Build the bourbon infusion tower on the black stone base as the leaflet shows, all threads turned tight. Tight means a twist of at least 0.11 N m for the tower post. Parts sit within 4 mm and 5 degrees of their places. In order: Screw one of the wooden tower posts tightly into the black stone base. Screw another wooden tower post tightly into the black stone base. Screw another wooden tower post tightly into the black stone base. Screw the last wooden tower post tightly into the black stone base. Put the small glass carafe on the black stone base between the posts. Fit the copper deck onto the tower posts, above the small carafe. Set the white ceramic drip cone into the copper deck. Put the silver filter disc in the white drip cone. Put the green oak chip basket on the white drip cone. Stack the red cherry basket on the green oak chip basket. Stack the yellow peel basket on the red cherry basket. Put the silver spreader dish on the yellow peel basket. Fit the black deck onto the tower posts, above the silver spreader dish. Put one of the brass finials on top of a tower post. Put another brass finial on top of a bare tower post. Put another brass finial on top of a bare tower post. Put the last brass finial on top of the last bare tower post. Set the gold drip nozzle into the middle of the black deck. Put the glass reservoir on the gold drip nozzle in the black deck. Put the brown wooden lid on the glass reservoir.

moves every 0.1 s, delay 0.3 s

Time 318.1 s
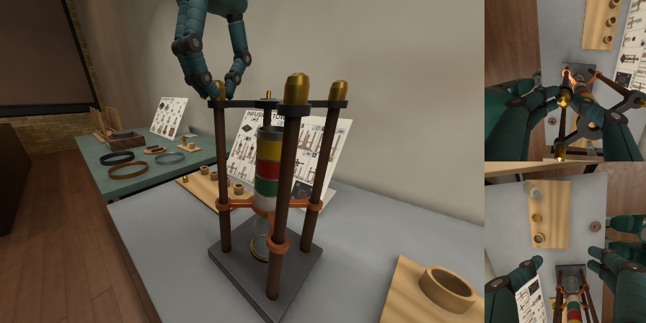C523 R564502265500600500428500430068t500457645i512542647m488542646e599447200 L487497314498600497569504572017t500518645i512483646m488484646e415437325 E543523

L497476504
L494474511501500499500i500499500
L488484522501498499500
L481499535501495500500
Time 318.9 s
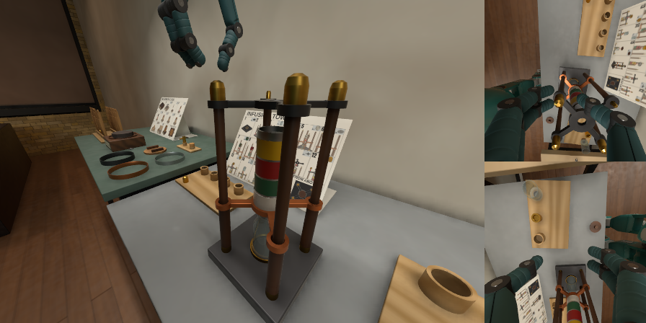C523 R564502265500600500428500430068t500457645i512542647m488542646e599447200 L482487324499600498567503574033t500526645i512475646m488475647e409437323 E543523

L478543538502484500500
L478543538501483500500
L477542537501481499500e496507501
L476542537501481499500e499506502
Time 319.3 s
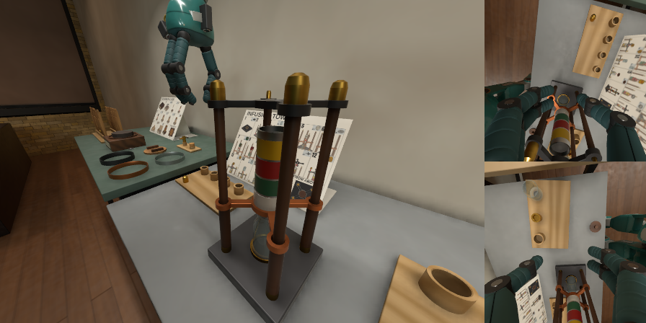C523 R564502265500600500428500430068t500457645i512542647m488542646e599447200 L472503341499600498551502586034t500526645i512475646m488475647e402443322 E543523

L476541537502481500500
L476543537501481500500
L477541538501481500500
L477542537501482500500
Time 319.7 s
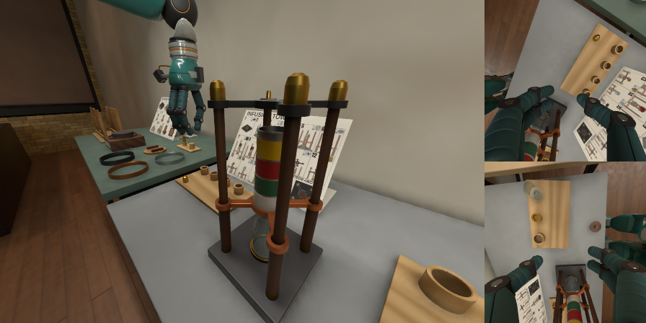C523 R564502265500600500428500430068t500457645i512542647m488542646e599447200 L462521358500600498526502596034t500526645i512475646m488475647e400446322 E543523

L477543536501484500500
L478543535501485500500
L479544532501486500500
L481544528501488500500
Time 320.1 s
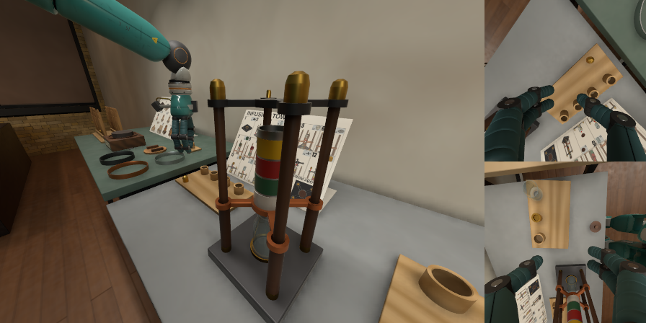C523 R564502265500600500428500430068t500457645i512542647m488542646e599447200 L451539374500600499498501600034t500526645i512475646m488475647e404452326 E543523

L487538520500491500500
L493529512500495500500
L498518505501497499500
hold
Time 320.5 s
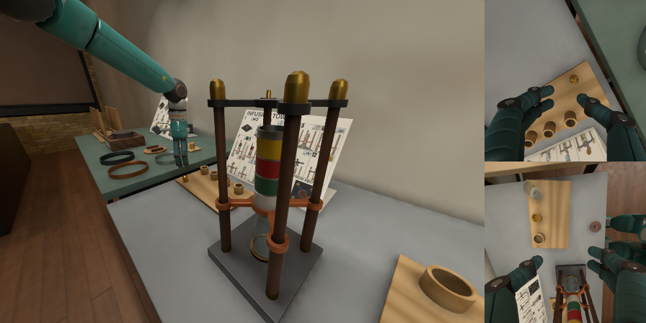C523 R564502265500600500428500430068t500457645i512542647m488542646e599447200 L442558389500600500477500597034t500526645i512475646m488475647e412464331 E543523

L500501500
hold
hold
L500506500
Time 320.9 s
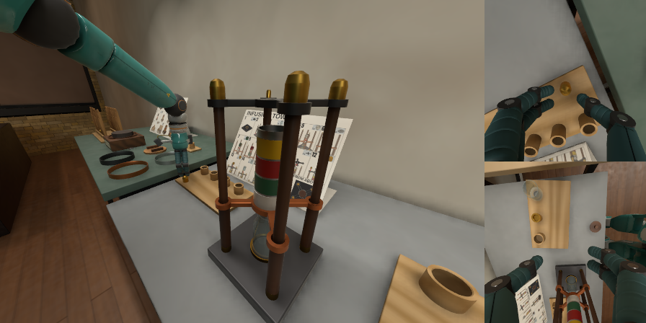C523 R564502265500600500428500430068t500457645i512542647m488542646e599447200 L440566392500600500472500596034t500526645i512475646m488475647e416470333 E543523

L499513501500500501500
L499519501
L500520501
L500514499
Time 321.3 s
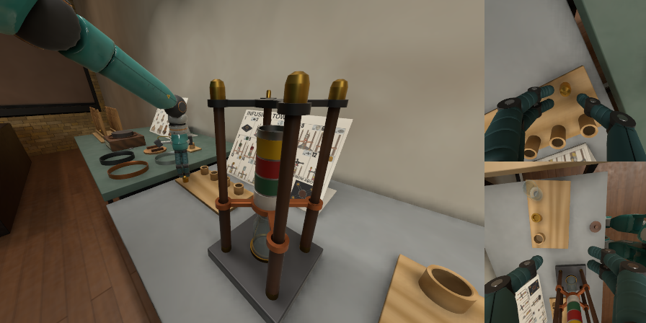C523 R564502265500600500428500430068t500457645i512542647m488542646e599447200 L440568392500600500472500596034t500526645i512475646m488475647e416471333 E543523

hold
L500501500
hold
Lt500499500i500501500m500501500
